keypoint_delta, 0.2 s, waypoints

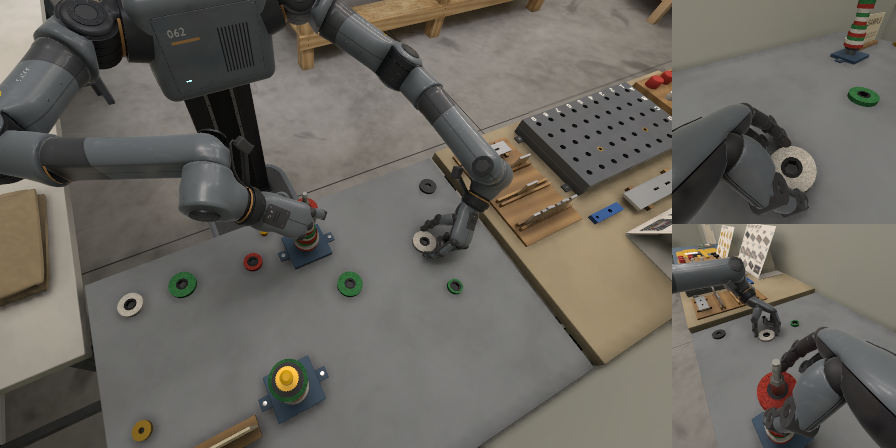R -31 573 355, 18 82 55, 91 8 -42, 30, tips 17 15 123, 26 77 125, 6 44 64, -14 43 57. L 278 742 378, -58 82 3, -5 -7 100, 38, tips 17 -7 124, 26 -78 125, 6 -44 69, -13 -40 61. Camera 1555, 5 87 49, 100 -6 0

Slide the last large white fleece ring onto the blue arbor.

R500501500505500498497499501t500499500i500501500m500500500r500500500 L500502500500502485498500515t500492500i499505499m500500497r500500497
